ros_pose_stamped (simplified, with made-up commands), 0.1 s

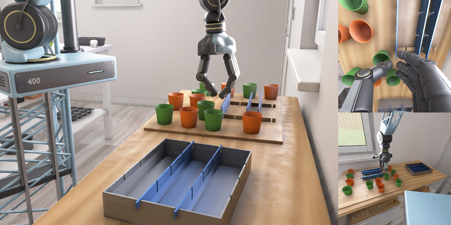R 482 394 108, 9 4 -100, 89 44 9, 8, tips 0 -17 176, 30 15 178, 0 15 178, -30 15 178. Camera 1111 -466 356, -67 68 -29, 71 70 0
pose: {position: {x: 0.4821, y: 0.3938, z: 0.1083}, orientation: {x: 0.529, y: 0.847, z: 0.039, w: 0.027}}
gripper: {position: 0.0083}
thumb: {thumb_x: 0.0000, thumb_y: -0.0169, thumb_z: 0.1760}
index: {index_x: 0.0303, index_y: 0.0147, index_z: 0.1781}
middle: {middle_x: 0.0000, middle_y: 0.0147, middle_z: 0.1778}
ring: {ring_x: -0.0303, ring_y: 0.0151, ring_z: 0.1778}

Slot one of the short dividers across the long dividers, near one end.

pose: {position: {x: 0.4583, y: 0.4463, z: 0.1066}, orientation: {x: 0.523, y: 0.851, z: 0.040, w: 0.023}}
gripper: {position: 0.0080}
thumb: {thumb_x: 0.0000, thumb_y: -0.0168, thumb_z: 0.1761}
index: {index_x: 0.0303, index_y: 0.0139, index_z: 0.1781}
middle: {middle_x: 0.0000, middle_y: 0.0143, middle_z: 0.1779}
ring: {ring_x: -0.0303, ring_y: 0.0147, ring_z: 0.1781}
